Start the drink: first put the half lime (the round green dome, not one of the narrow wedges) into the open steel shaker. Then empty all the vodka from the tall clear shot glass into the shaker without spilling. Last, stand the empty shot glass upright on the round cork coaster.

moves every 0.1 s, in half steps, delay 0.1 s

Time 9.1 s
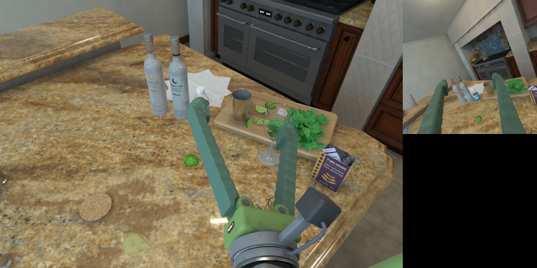C544 R515574336503507600594533495140e572493259

hold
R498506504496500500500
R494514512492500498491
R493526524484498497500
R487542538474498497483
R484552549468498495500
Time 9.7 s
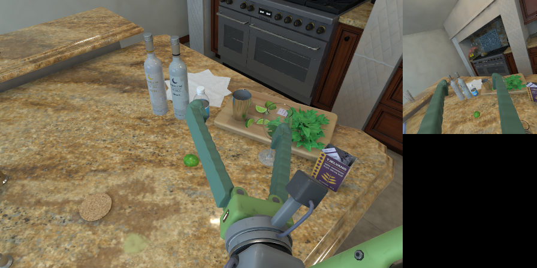C544 R513579340502516599595530493136e574492260

R480556555466496493482
R478558559464492493500
R476558561464490495490
R474558563464488495500
R472562565464488493485
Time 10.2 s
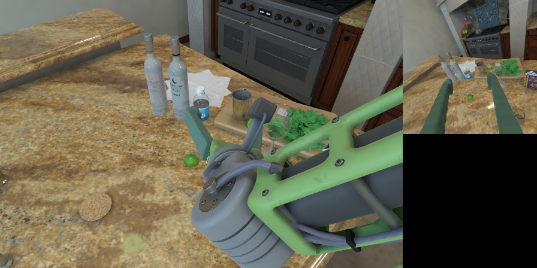C544 R507595356500547588597521489106e578492266

R472566567466486493500
R470570567468482493484
R468574565470480493500
R470578561472480493481
R470584559474478491500
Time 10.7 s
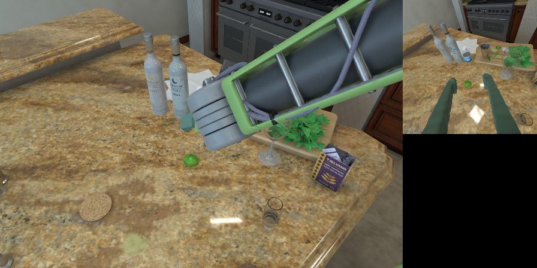C544 R499614374494572569599511497083e571494276

R472586557478476491500
R474588551480474493500
R476590547482472493500
R477594545484472493500
R477596543488472492500
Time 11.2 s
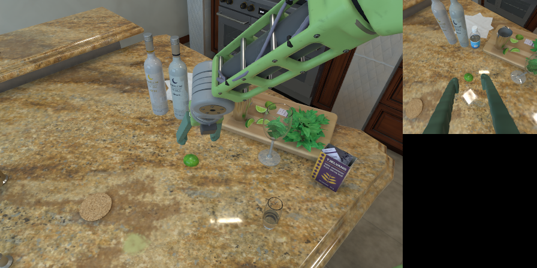C544 R492638389488586550598503519072e558504296

R481592539490470494500
R483584533492472496500
R487566524496478496500
R493544516498484498500
R496522506500492500500
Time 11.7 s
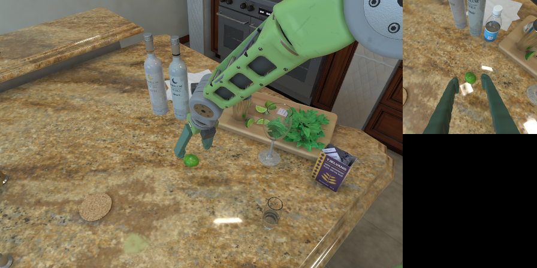C544 R487660398482591539591500541072e549518314

R500506504
R500502500500498500500
hold
hold
R500502500
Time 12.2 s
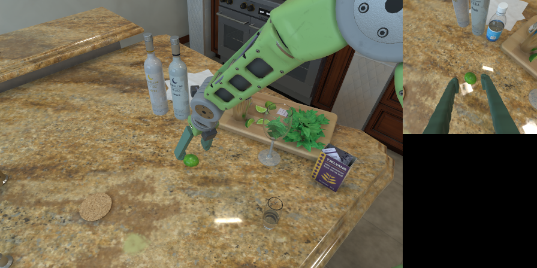C544 R487662399481591538590500544072e549519316

R496510504
R494522510
R493538518
R491548522
R489552524
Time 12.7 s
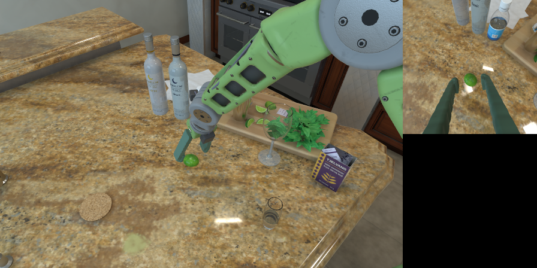C544 R486668401481591538590500544072e546523319

R491548520
R493538516
R494526512
R496516508
R498508504
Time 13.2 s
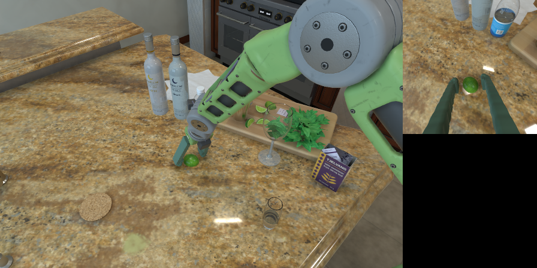C544 R484679406481591538590500544072e542533325

hold
hold
hold
R500500500500500500475
hold
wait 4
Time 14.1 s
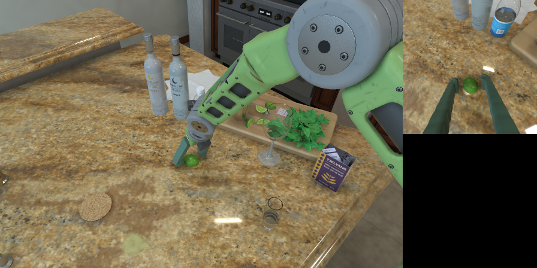C544 R484680406481591538590500544070e542533326

hold
hold
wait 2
R500500500500500500496
hold
hold
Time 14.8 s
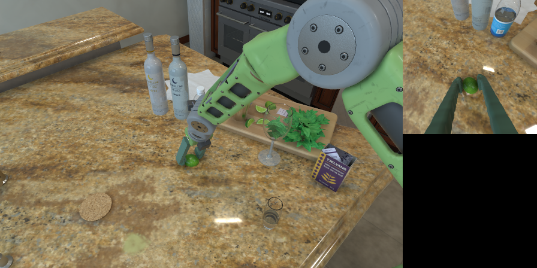C544 R484680406481591538590500544047e542533326

hold
hold
hold
hold
hold
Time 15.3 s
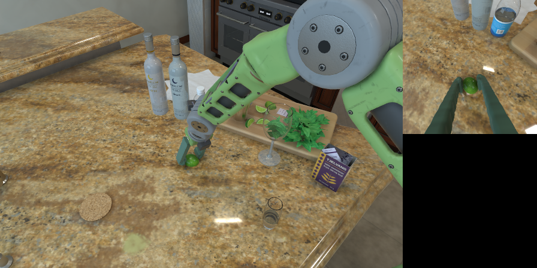C544 R484680406481591538590500544045e542533326

hold
hold
hold
hold
hold
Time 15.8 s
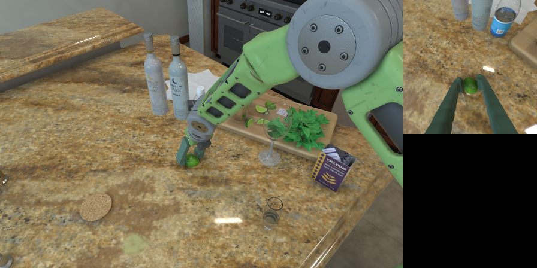C544 R484680406481591538590500544045e542533326

hold
hold
hold
hold
hold
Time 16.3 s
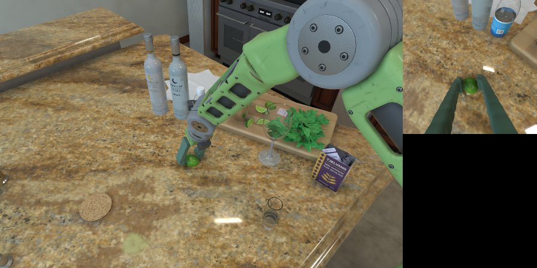C544 R484680406481591538590500544045e542533326

hold
hold
hold
hold
hold
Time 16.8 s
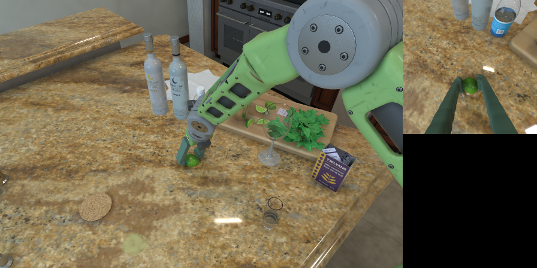C544 R484680406481591538590500544045e542533326

hold
hold
hold
hold
hold
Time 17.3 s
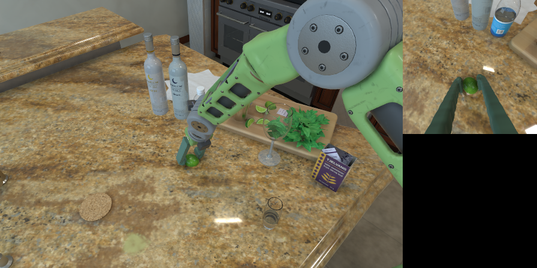C544 R484680406481591538590500544045e542533326

hold
hold
hold
hold
hold
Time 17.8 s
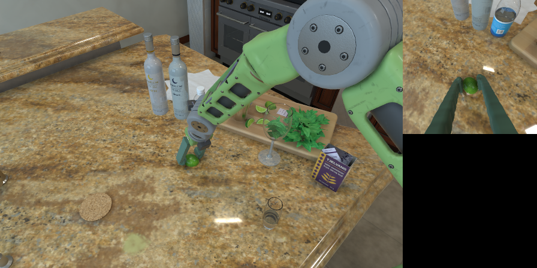C544 R484680406481591538590500544045e542533326

hold
hold
hold
hold
hold
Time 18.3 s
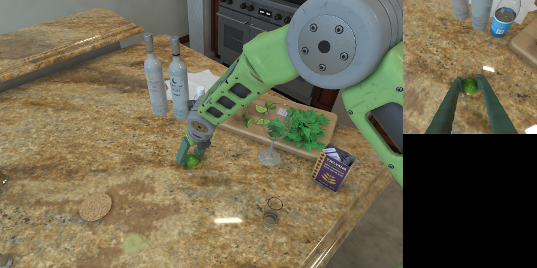C544 R484680406481591538590500544045e542533326

hold
hold
hold
hold
hold
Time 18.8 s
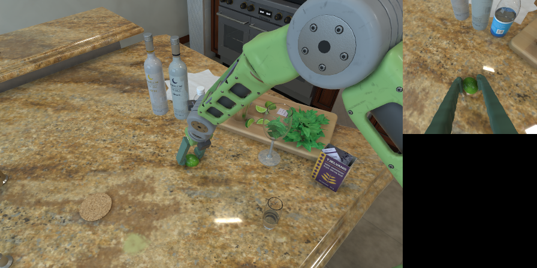C544 R484680406481591538590500544045e542533326

R500492502
R502480506
R510462514500504500500
R519448523500508500500
R529436537500510500500
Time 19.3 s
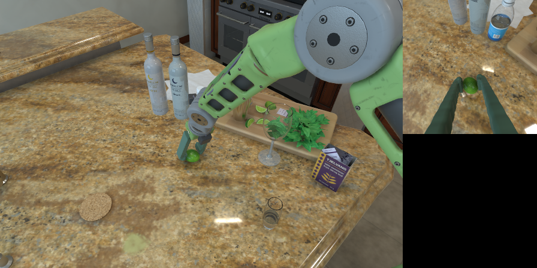C544 R485674409482591539591500542045e543531325

R538432547500514500500
R546434553502518500500
R550436558502518500500
R552442562502516500500
R556446564502516500500
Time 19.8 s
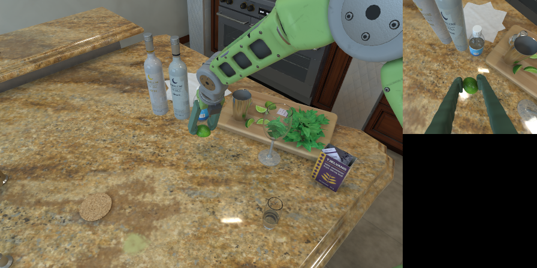C544 R497655423487590541596500529045e552524325

R560450562502516500500
R560454562502516500500
R564458564502514498500
R566462566502512498500
R568470564502512500500
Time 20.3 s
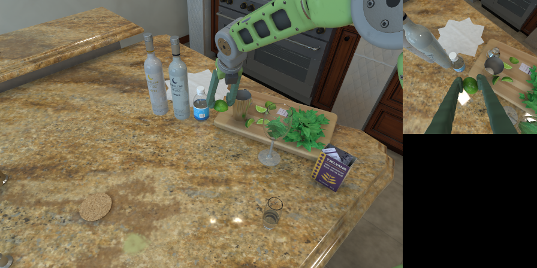C544 R514643441493590543599500515045e560524329

R570478562504512500500
R564492556504510500500
R554504546502506500500
R541516533
R527522521502502498500
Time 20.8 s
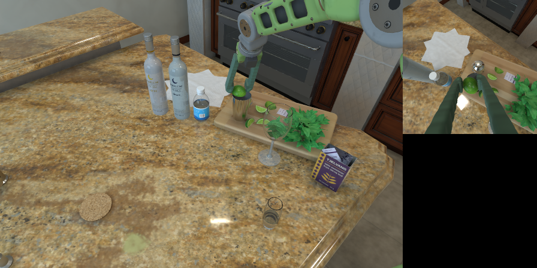C544 R531640456496589545600501507045e567527336

R512518510
R504512504
hold
hold
hold
